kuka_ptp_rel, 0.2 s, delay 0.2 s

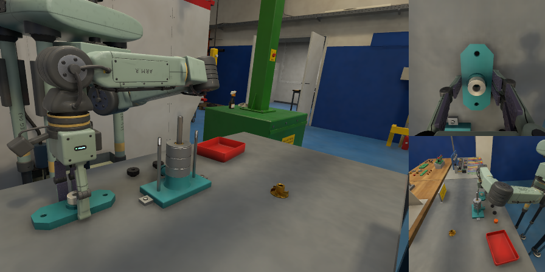R joints -11 106 85 114 73 88 1, 518 -330 19, 0 0 -100, -97 25 0, 57. Torso joints 604. Base. Camera 899 -559 273, -44 86 -27, 88 47 7

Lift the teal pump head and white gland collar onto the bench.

PTP_REL {A1 0.06, A2 -0.09, A3 0.16, A4 -0.06, A5 0.12, A6 -0.08, A7 0.04}
GRIP(71.7)
